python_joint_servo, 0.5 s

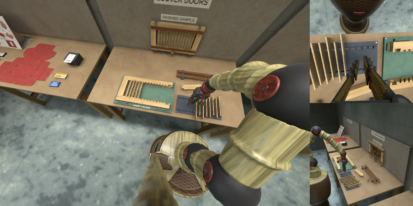R joints 8 -9 42 113 13 35 -19, 420 -17 101, 1 13 -99, 0 99 13, 16. Torso joints 267. Base. Head 11 66. Camera 34 202 847, 40 8 -91, 19 -98 0
arm.servo_j([0.139, -0.158, 0.733, 1.969, 0.228, 0.618, -0.327])
arm.gripper.move(0.016)
torso.move(0.267)
base.move(0.000, 0.000, 0.000)
head.move(0.187, 1.150)

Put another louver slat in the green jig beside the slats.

arm.servo_j([0.231, -0.125, 0.756, 1.971, 0.011, 0.537, -0.240])
arm.gripper.move(0.017)
